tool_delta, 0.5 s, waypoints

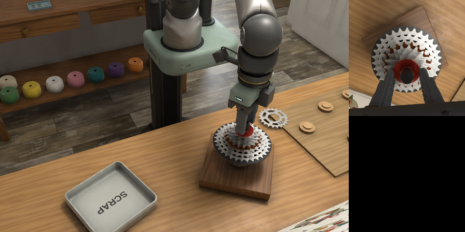R 162 548 595, 0 100 0, 61 0 80, 37. Base. Camera 711, 0 66 75, 100 0 0

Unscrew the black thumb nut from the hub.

R500500502500500500463
